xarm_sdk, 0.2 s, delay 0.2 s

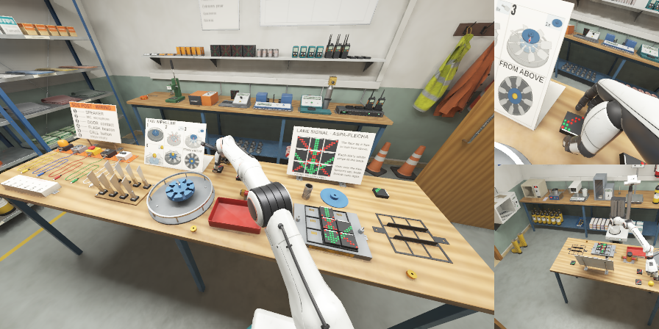R 793 542 40, 0 37 -93, 100 5 2, 46, tips 21 20 176, 21 113 178, 9 62 105, -14 57 94, -30 55 85. Base. Camera 27 178 655, 79 18 -59, 23 -97 0
arm.set_servo_cartesian([792.6, 542.2, 39.6, 178.8, -21.5, 93.0])
arm.set_gripper_position(286)
arm.move_thumb(20.9, 20.2, 176.5)
arm.move_index(21.3, 113.2, 178.3)
arm.move_middle(9.0, 61.8, 105.2)
arm.move_ring(-14.3, 56.7, 93.9)
arm.move_little(-30.0, 55.3, 84.7)
base.move(0.0, 0.0, 0.0)

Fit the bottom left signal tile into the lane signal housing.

arm.set_servo_cartesian([794.2, 541.6, 24.6, 178.6, -21.7, 93.0])
arm.set_gripper_position(184)
arm.move_thumb(21.0, 31.3, 175.5)
arm.move_index(21.3, 101.1, 177.4)
arm.move_middle(9.1, 61.7, 104.2)
arm.move_ring(-14.3, 56.8, 93.8)
arm.move_little(-30.1, 55.7, 84.3)
base.move(0.0, 0.1, 0.0)
